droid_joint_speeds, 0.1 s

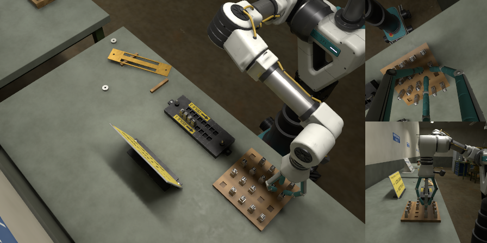R joints 117 -9 -100 98 112 -75 62, 414 247 81, -1 -1 -100, 77 64 -1, 22, tips 0 -17 199, 16 9 199, -15 9 200. Torso joints 306. Base. Camera 878 383 1090, -29 -43 -85, -83 56 0

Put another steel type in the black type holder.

[-0.10, -0.06, -0.09, -0.02, -0.10, 0.08, 0.04, 0.88, 0.000, 0.000, 0.000, 0.000, 0.000, 0.000, 0.000, 0.000, 0.000, 0.000, 0.000, 0.000, 0.00]
